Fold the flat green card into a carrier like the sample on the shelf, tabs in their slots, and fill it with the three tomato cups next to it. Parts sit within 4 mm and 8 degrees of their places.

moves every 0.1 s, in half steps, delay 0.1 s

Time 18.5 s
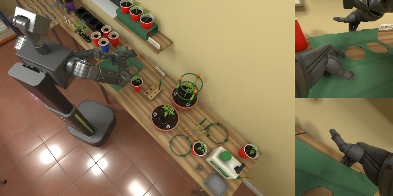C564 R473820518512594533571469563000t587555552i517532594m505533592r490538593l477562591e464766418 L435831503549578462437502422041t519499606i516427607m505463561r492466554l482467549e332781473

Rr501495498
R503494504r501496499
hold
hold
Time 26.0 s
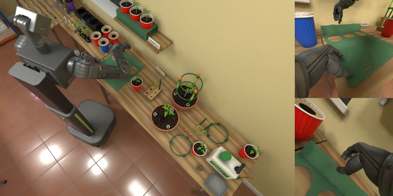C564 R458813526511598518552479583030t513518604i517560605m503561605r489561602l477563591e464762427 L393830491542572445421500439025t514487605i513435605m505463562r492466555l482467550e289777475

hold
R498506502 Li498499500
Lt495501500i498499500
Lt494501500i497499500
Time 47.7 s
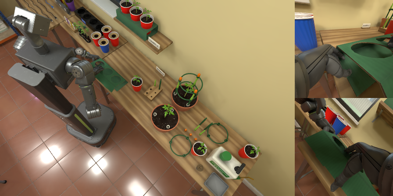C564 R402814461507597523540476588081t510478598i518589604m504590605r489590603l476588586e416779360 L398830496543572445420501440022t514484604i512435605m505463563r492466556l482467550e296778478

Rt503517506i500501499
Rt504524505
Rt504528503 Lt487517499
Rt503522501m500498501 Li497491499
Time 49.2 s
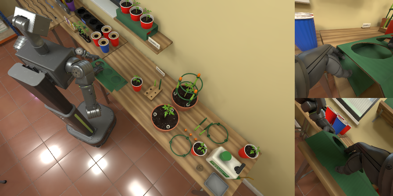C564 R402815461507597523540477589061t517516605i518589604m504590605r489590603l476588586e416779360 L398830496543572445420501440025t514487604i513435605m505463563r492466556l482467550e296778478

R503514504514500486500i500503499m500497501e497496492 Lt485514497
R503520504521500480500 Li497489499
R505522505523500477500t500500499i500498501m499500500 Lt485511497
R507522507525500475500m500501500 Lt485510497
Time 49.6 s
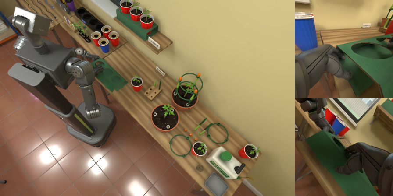C564 R403816462512595528539469587062t517516605i518591603m504589606r489590603l476588586e416779359 L398830496543572445420501440027t514489604i513435605m505463563r492466556l482467550e296778478

R509522509525500475500t500500499 Lt485508498
R511520511525500475500t500499499 Lt486506498
R511520511525500477500t499498500 Lt487505498
R512516514521500480500 Lt487504498
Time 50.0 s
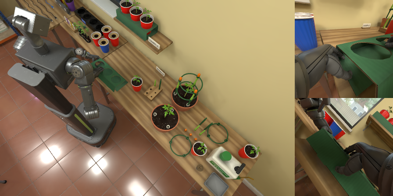C564 R404818463525588541534453581061t517516604i518589604m504590606r489590603l476588586e414778357 L398830496543572445420501440027t514489603i513434605m505463563r492466556l482467550e296778478

R512514514516498484500 Lt487503498i497490500
R512512516514498488500t499502501
R514512516513500490500t499504501 Lt488502499
R514512516511500489500t499505501 Lt489501499
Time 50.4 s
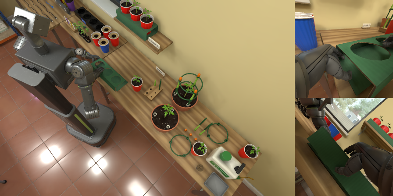C564 R405820464533581549528442576063t517514604i518589604m504590606r489590603l476588586e414779358 L398831496543572445420502440028t513489602i513434605m505463563r492466556l482467550e296778478

R514512514511500489500t500508501 Lt489500500i497491501
R512510514509500491500 Lt489499500
Rt500504500 Lt490498500
Rt500499500
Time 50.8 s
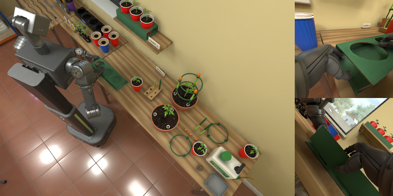C564 R407821466537575554525436573059t516518606i518589604m504590606r489590603l476588586e415780360 L398830496543572445420502440027t513488602i513434605m505463563r492466556l482467550e296778478

Rt500494500
Rt500492499 Lt490498499
Rt499491498
Lt489497500i496492500
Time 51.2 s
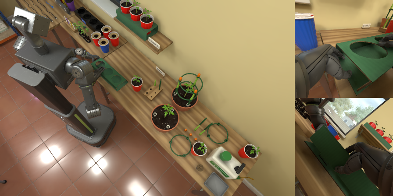C564 R407822467538574555524435572064t517514605i518589604m504590606r489590603l476588586e416780361 L397830496543572445420502440026t513488603i513434606m505463563r492466556l482467550e296778478

Rt499501498
R506506503t499508499
R506510503
R506514503502500498500 Lt489497499
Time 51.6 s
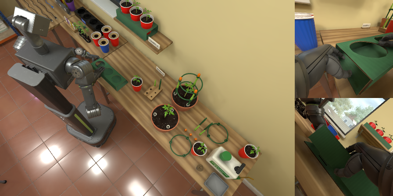C564 R407822467538574555524434572068t517510603i518590604m504590606r489590603l476588586e416780361 L397830496543572445420501440026t513487604i513434606m505463563r492466556l482467550e296778478

R505518505504500497500 Li496493499
R505518505 Lt489497500
R505516505
R505516505
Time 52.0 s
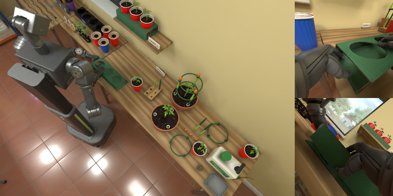C564 R407823466539572557523432570067t516513603i518592603m504592605r489590603l476588586e416781362 L397830496542572444420501440026t513487604i513433606m505463563r492466556l482467550e296778479

R505514505498500500500t500503500 Lt489497499i497494499
Li497494499
Rm500497501 Lt488501499
Li497495500
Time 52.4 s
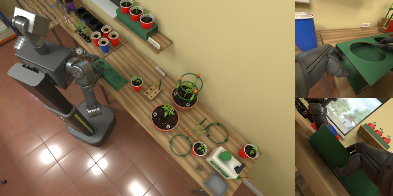C564 R407824467540572557522432570067t516513604i518592603m504592605r489590603l476588586e417781363 L398830496542572444420501440023t514483604i512433605m505463563r492466556l482467550e296778479

Lt487502499
Lt487503499i497496500
hold
Lt487503499
R507508505 Lt487504499
R507510507496500503500 Lt486504499
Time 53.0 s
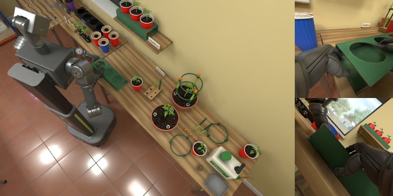C564 R407825467540572557522432570068t516512604i518592603m504592605r489590603l476588586e417781363 L398830496542572444420501440023t514484604i512433605m505463563r492466556l482467550e296778479

R509508507493500505500 Lt486505499i498496500
R509506509491500509500
R511504509489500511500 Lt486506498
R511504509489502511500 Li498497500
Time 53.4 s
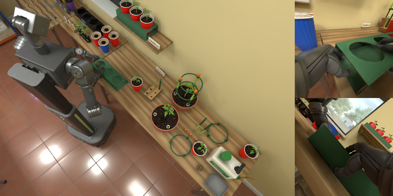C564 R407825467538574556523434571069t516512604i518593603m504593605r489590603l476588586e417781363 L398830496542572444420501440023t514484604i512434605m505463563r492466556l482467550e296778479

R511504509489502511500 Lt485507499
R511504509489500509500
R509504509491500507500 Li498496501
R507506507
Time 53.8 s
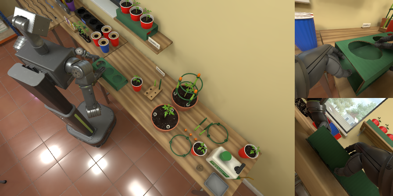C564 R408824468535577553526438574070t517511604i519593603m504594604r489591602l476588586e416781362 L398830496542572444420501440023t514485604i512434605m505463563r492466556l482467550e297778479

Lt484507499
R505508505496500503500 Lt484507498i498496500
Lt484508498
hold
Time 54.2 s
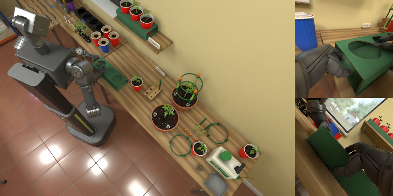C564 R408824468534578552527439574070t517512604i519593603m503594604r489591602l476588586e416780362 L398830496543572445420501440023t513485605i512435606m505463563r492466556l482467550e296778479

hold
R507508507494502503500 Lt484508498
R509508507493502505500 Lt483509498
R509506509491502507500
R509506509 Li499495500
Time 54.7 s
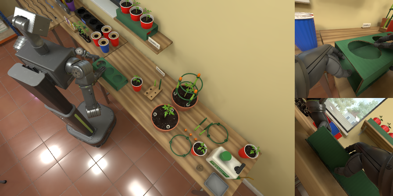C564 R408824468534579551527440575070t517511604i519593603m503595604r489591602l476588586e415780362 L398830496543572445420501440024t513485604i512435605m505463563r492466556l482467550e297778479

R511506509491500507500
Lt483510497
R509508507493500505500
Lt482510497
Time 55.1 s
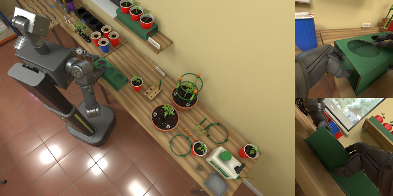C564 R409824469532581549529442576071t517511604i519593603m503595604r489591602l476588586e415781362 L398830496542571444420501440024t514485604i513435605m505463563r492466556l482467550e297778479

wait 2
Lt482509498
Lt482508498
Rt500511501
Rt501519501 Li498497501
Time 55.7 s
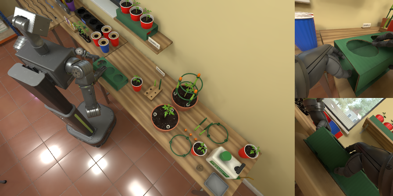C564 R409824469532581549529443577071t517511604i519593603m503595604r489591602l476588586e415781362 L398830496543571445420501440025t513486604i513434605m505463563r492466556l482467550e297778479

Lt482508498
Rt500516499
Rt500510499i499494502m501493502
Rt498506499i498494502
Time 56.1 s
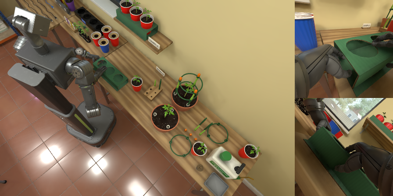C564 R409824469531582548529443577063t518519606i519593603m504595604r489591602l476588586e415781362 L398830496543571445420501440025t513486604i513434606m505463563r492466556l482467550e297778479

Rt498505499
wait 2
Li498497499
hold
Li498498499
Lt482508498
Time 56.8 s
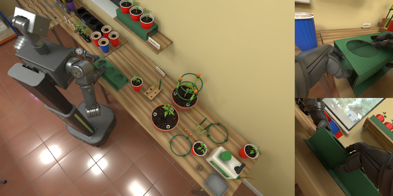C564 R409824469531582548529443577063t517518606i518593603m504595604r489591602l476588586e415781362 L398830496543571444420501440025t513486604i513433605m505463563r492466556l482467550e297778479

hold
hold
R502490498t499503500i499497501m500497501r500499500 L499510496
R499472494t500499500i500499500m500500501r500499500 L496500498502504500500
R496448487498502504500i500501500m500501500r500501500 L489488505502506500500t482508498i499499500
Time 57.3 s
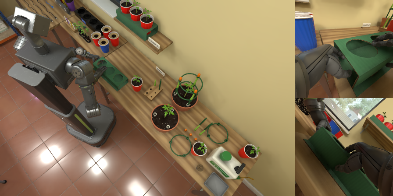C564 R409823469531582548529443577063t517518606i518593603m504595604r489591602l476588586e415781362 L398830496542571444420500440025t513486604i512433605m505463563r492466556l482467550e297778479

R490426485501504504500t500498500i500503499r500501500 L480476514
R486408482503508504500t499496499i500503499m500499499 L467462524t486505498i501501501
R486400482505510507500t498488498i500498500m500497500r500499500 L458450533t493502499i501502501
R490408485505510507500t497480498i499496501m500496500 L451434538t509497502i501502500
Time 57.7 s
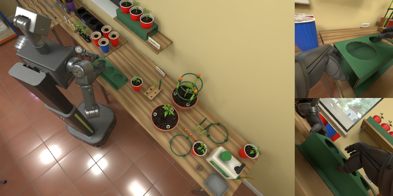C564 R408814467530583547532444577066t517516606i518595602m504595604r489591602l476588586e413778358 L396827498540572443419500442032t498493603i511432605m505463563r492466556l482467550e294776480

R494426487505508505500t497477498i499496502m500497501 L451426536t515494502
R497452492504506502500t498484499m500498501 L458428529t513494502
Ri500498501 L465440522t507496500
Rm500499500 L478462511t503498500
